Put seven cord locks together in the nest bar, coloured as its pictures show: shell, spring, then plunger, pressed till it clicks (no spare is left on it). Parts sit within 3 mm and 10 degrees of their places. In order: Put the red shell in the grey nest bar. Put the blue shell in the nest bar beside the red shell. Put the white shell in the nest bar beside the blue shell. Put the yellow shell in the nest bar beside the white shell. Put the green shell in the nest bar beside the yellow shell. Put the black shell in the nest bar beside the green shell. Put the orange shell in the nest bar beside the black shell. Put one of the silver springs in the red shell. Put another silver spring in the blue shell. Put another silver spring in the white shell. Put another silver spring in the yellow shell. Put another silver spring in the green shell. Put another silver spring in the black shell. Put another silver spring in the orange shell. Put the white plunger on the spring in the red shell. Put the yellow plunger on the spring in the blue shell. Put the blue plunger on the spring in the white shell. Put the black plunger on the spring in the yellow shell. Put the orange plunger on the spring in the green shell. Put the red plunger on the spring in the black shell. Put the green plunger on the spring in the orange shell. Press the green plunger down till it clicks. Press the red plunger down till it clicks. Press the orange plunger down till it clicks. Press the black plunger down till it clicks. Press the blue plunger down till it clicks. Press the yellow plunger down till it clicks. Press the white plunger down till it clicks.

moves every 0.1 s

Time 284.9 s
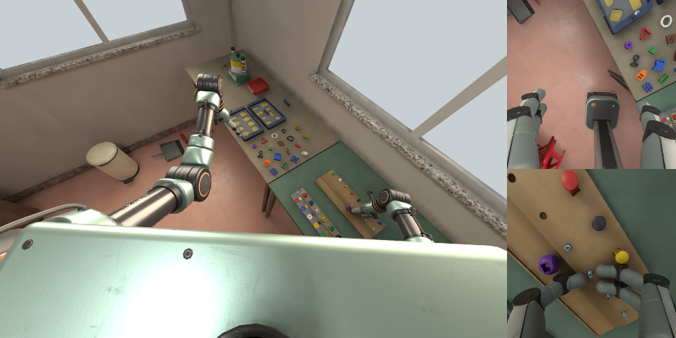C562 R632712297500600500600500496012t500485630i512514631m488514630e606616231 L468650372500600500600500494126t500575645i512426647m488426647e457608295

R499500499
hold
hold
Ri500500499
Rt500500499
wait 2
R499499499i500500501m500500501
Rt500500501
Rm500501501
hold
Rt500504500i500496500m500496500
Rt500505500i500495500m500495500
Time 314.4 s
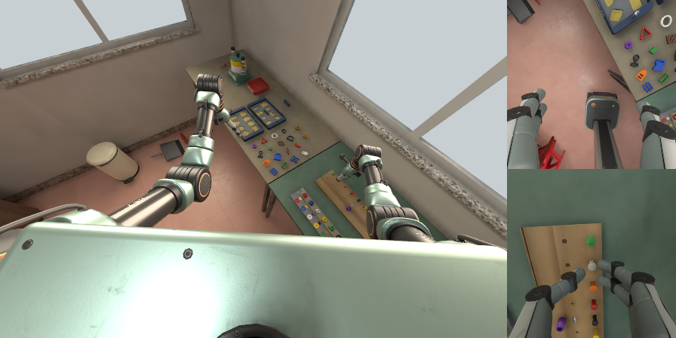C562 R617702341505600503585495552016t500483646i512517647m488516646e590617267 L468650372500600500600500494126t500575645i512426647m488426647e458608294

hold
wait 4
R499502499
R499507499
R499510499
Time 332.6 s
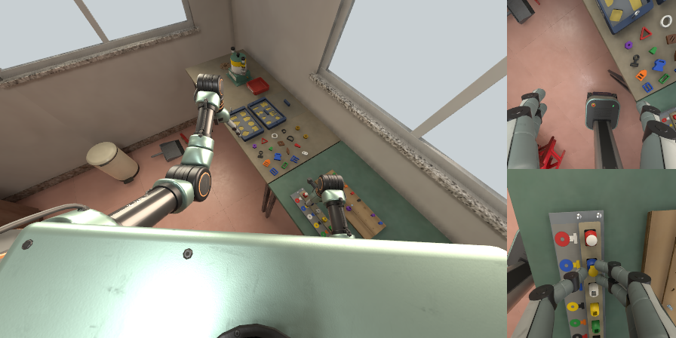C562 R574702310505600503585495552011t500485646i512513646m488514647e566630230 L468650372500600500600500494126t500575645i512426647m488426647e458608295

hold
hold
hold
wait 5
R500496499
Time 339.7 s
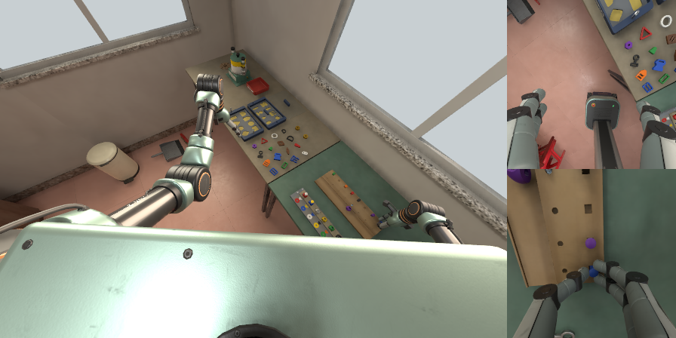C562 R652707285504600503585495552005t500488647i512510647m488510648e618605224 L468650372500600500600500494126t500575645i512426647m488426647e457608295

Rt500504498i500498499m500496498
hold
Ri500500499
Ri500499499m500497500
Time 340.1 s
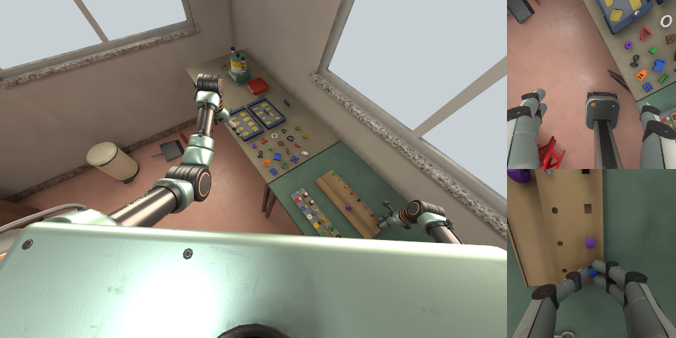C562 R652707285504600503585495552004t500489646i512510647m488510647e618605224 L468650372500600500600500494126t500575645i512426647m488426647e457608295

Ri500498499
R499497499
R499494499
R499490499
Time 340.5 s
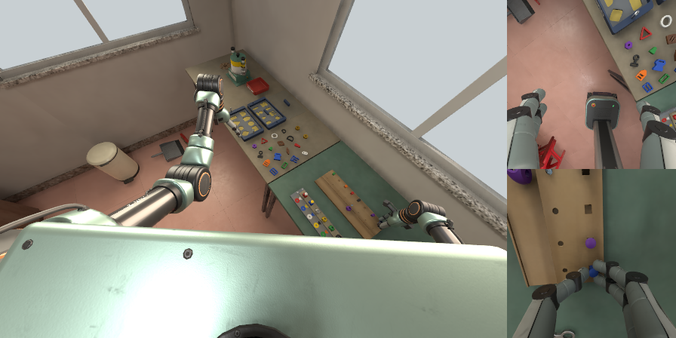C562 R652706285504600503585495552004t500489646i512510647m488510648e618605223 L468650372500600500600500494126t500575645i512426647m488426647e457608295

R499485499
R493481500
R483479502
R470482504
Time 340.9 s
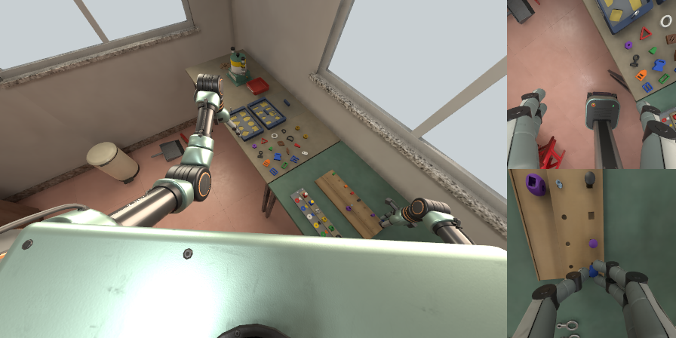C562 R649699285505600503585495552004t500489646i512510647m488510648e622599220 L468650372500600500600500494126t500575645i512426647m488426647e457608295

R458490507
R449496509500501500500
R446499510
R446499510500501500500
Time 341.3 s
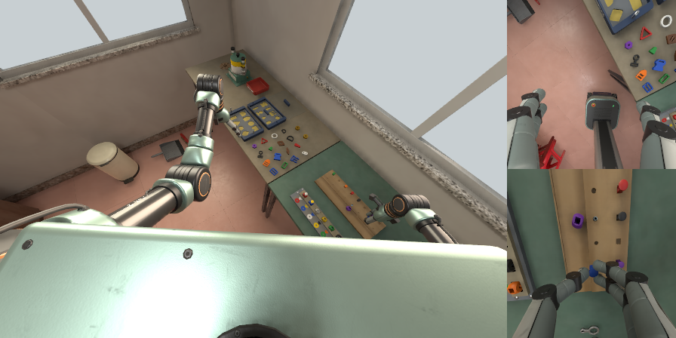C562 R630697289505600503586494551004t500489646i512510647m488510648e617604216 L468650372500600500600500494126t500575645i512426647m488426647e457608295

R446499509500502500500
R447499509
R446499509500501501500
R447499510500501501500
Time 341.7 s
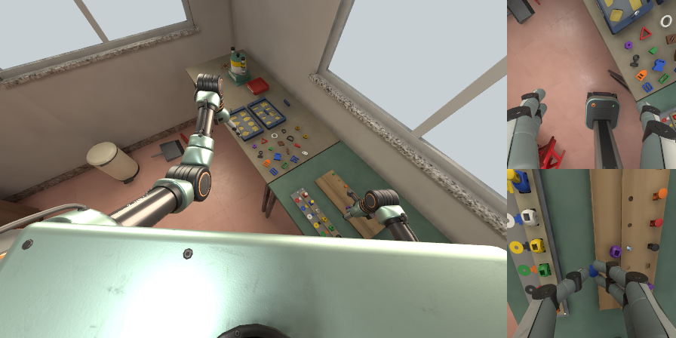C562 R608697294505600503587495549004t500489646i512510647m488510648e603616216 L468650372500600500600500494126t500575645i512426647m488426647e457608295

R446499510500501500500
R449499509500501500500
R455499508
R465501506
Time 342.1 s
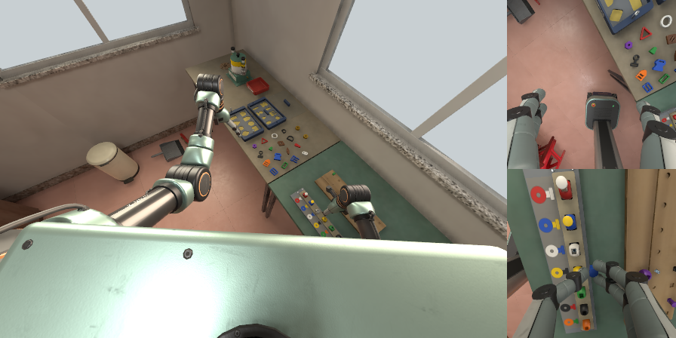C562 R590697298504600503588495548004t500489646i512510647m488510648e583626218 L468650372500600500600500494126t500575645i512426647m488426647e458608295

R475502504
R484503502
R492503500
hold
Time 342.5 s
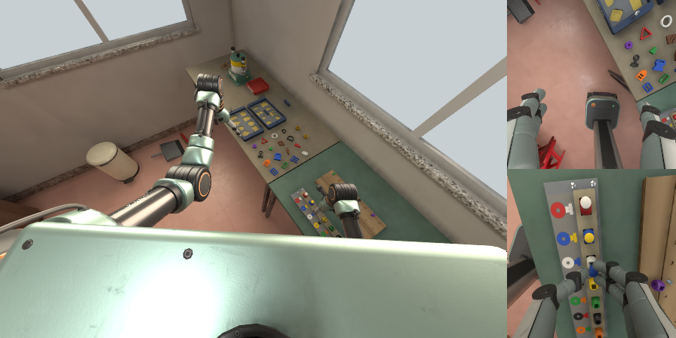C562 R580698299504600502588495548004t500489646i512510647m488510648e574628219 L468650372500600500600500494126t500575645i512426647m488426647e458608295

R499500499
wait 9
R500500499
hold
hold
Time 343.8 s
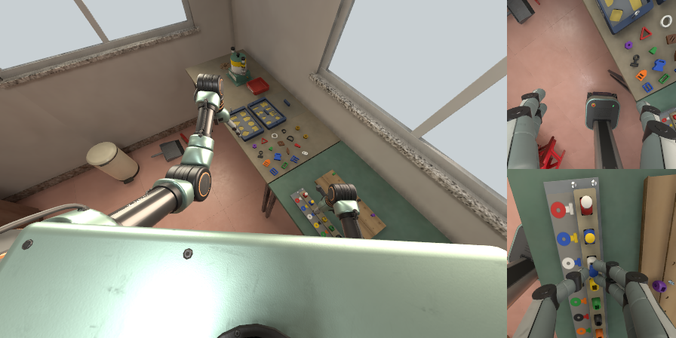C562 R580699299504600503588495548004t500489646i512510647m488510648e574628219 L468650372500600500600500494126t500575645i512426647m488426647e458608295

hold
R501501500
R501504500
R501506499
R500506499
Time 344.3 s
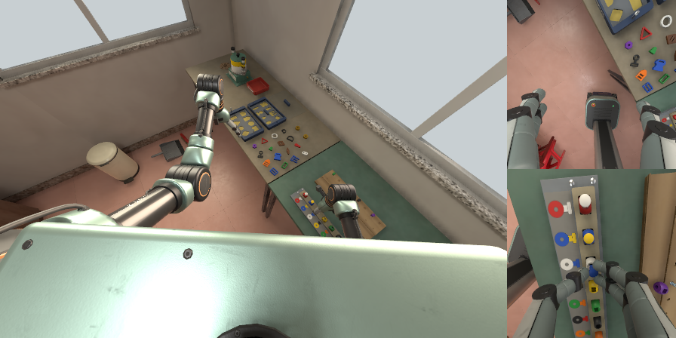C562 R580701300504600502588495548004t500489646i512510647m488510648e574628220 L468650372500600500600500494126t500575645i512426647m488426647e458608295

R499504499
R499502499
hold
hold
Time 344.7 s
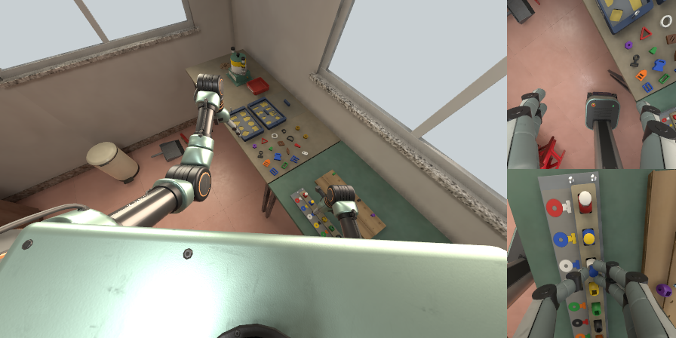C562 R580702299504600503588495548004t500489646i512510647m488510648e574628220 L468650372500600500600500494126t500575645i512426647m488426647e458608295

hold
Rt500502499i500499499m500498499
Rt500501500i500499500m500499500
Rt500498500i500502500m500502500
Rt500497500i500503500m500503500
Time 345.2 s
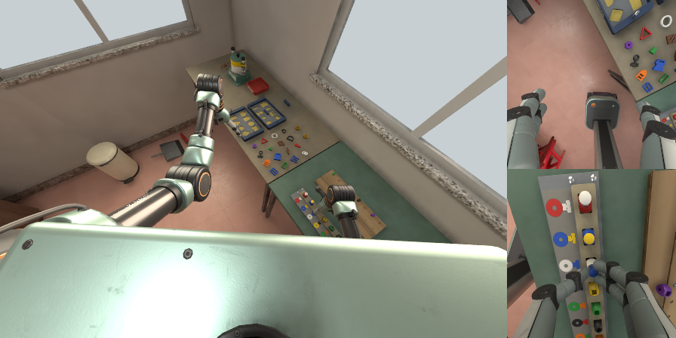C562 R580702299504600503588495548005t500488646i512511647m488511648e574628220 L468650372500600500600500494126t500575645i512426647m488426647e458608295

Rt500496500i500504500m500504500
Rt500494500i500507500m500508500
Rt500496500i500505500m500506499
Ri500503500m500503499
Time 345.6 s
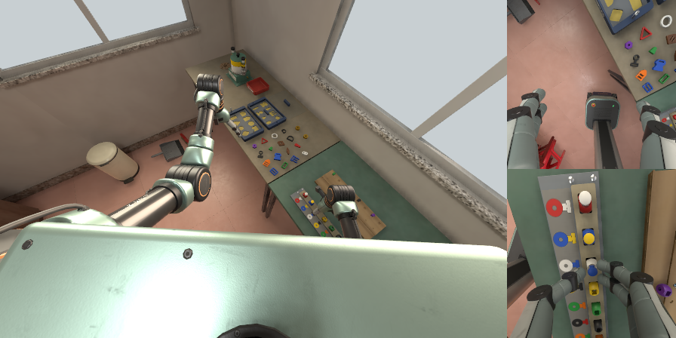C562 R580702299504600503588495548017t500482646i512516647m488517648e574628220 L468650372500600500600500494126t500575645i512426647m488426647e458608295

Rm500500499
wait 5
R500496500
R500489500
R507486501
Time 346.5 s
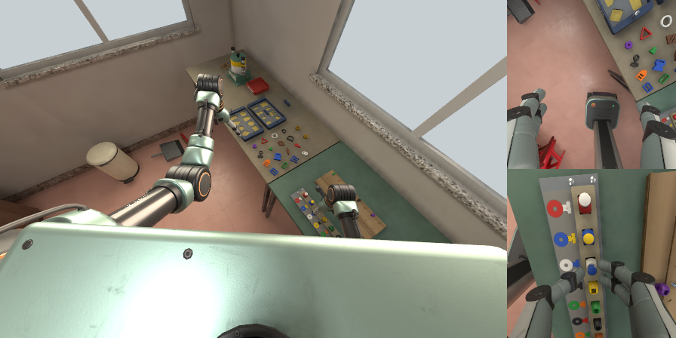C562 R580700300504600503588495548018t500482646i512517647m488517647e574628220 L468650372500600500600500494126t500575645i512426647m488426647e458608295

R520489503
R535494508
R547497512500499500500
R554499513500498500500
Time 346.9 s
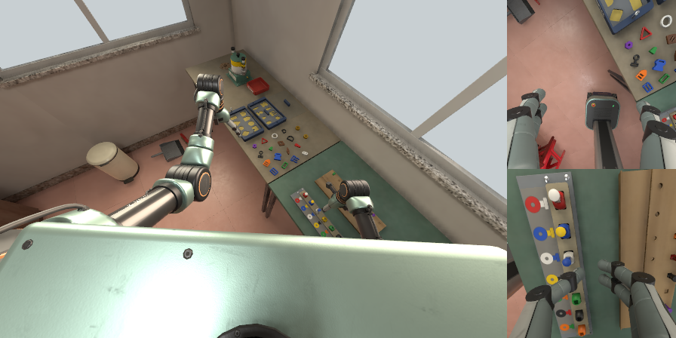C562 R591698302504600503587495548018t500482646i512517647m488517647e588625223 L468650372500600500600500494126t500575645i512426647m488426647e458608295

R555499513
R554499513500498499500
R554498513
R551499512501499500500
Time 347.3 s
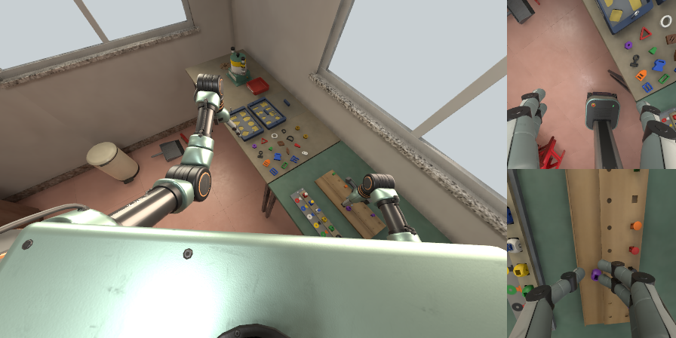C562 R616698308505600502586495551018t500482646i512517647m488517647e602619231 L468650372500600500600500494126t500575645i512426647m488426647e457608295

R547501511501499500500
R538504508
R526507506500499499500
R514507503
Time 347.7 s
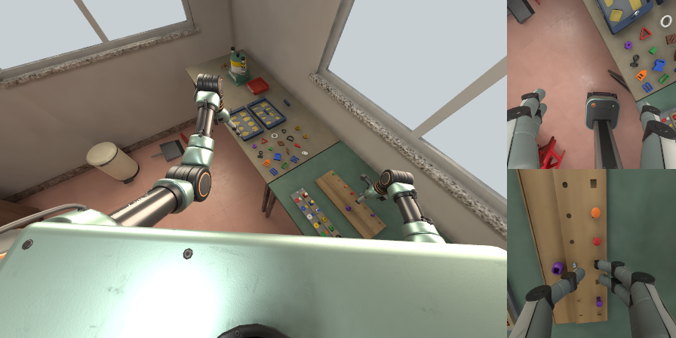C562 R633700312504600503585495552018t500482646i512517647m488517647e607615238 L468650372500600500600500494126t500575645i512426647m488426647e457608295

R505505501
R500502499
R499500499
hold
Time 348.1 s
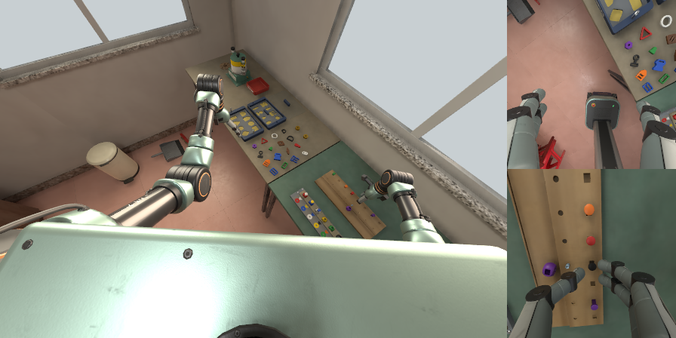C562 R634701313505600503585495552018t500482646i512517647m488517647e607615240 L468650372500600500600500494126t500575645i512426647m488426647e457608295

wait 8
R499498499
hold
hold
hold
R499503499
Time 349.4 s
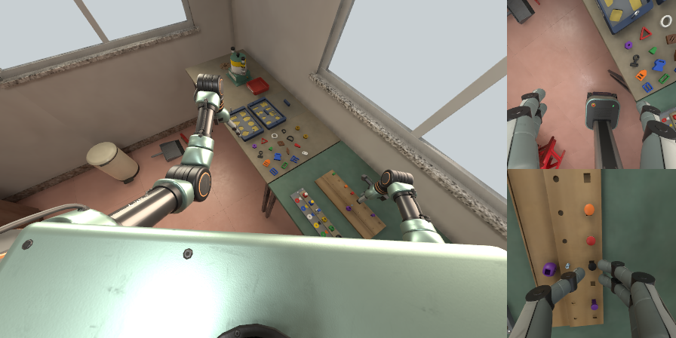C562 R634701313505600503585494552018t500482646i512517647m488517647e607615240 L468650372500600500600500494126t500575645i512426647m488426647e457608295

R500507499
R499510499
R499510499
R499507500
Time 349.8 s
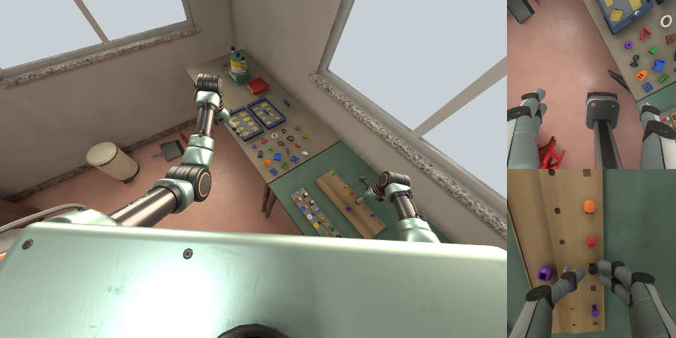C562 R634706312505600503585495552018t500482646i512517647m488517647e605617242 L468650372500600500600500494126t500575645i512426647m488426647e457608295

hold
R500500499
hold
hold
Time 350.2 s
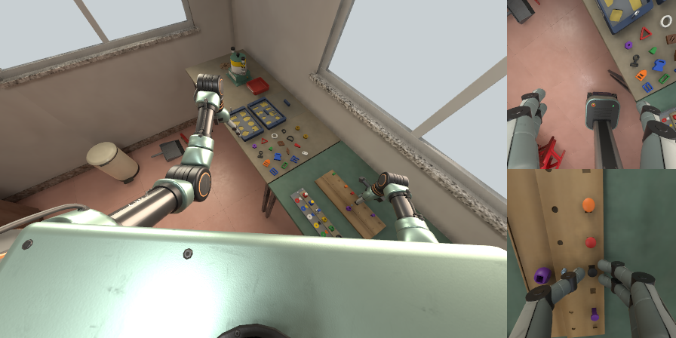C562 R635707313505600503585495552018t500482646i512517647m488517647e604617243 L468650372500600500600500494126t500575645i512426647m488426647e457608295

hold
Rt500507500i500494500m500495500
hold
Ri500494500m500495500
R499498499t500507500i500494500m500494500
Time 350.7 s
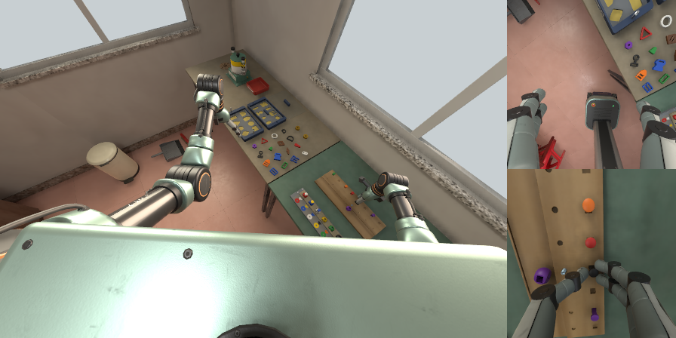C562 R635707313505600503585494552007t500488646i512512647m488513647e604617243 L468650372500600500600500494126t500575645i512426647m488426647e457608295

Rt500504500i500494500m500494500
Rt500503499i500498499m500499499
Rm500499499
R499499499t500503498
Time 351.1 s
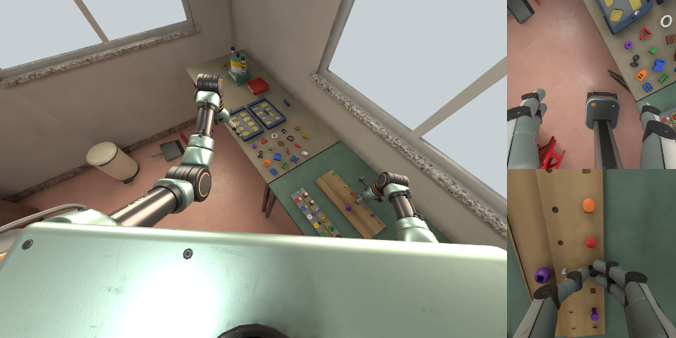C562 R635707313505600503585494552005t500489647i512511647m488512647e604617243 L468650372500600500600500494126t500575645i512426647m488426647e457608295

hold
hold
R499497499
R499494499
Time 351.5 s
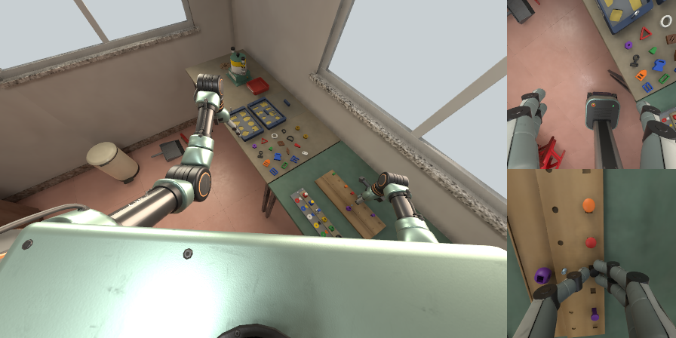C562 R635706313505600503585494552005t500489646i512511647m488512647e604617243 L468650372500600500600500494126t500575645i512426647m488426647e457608295

R499489499
R499485499
R493481496
R483480491
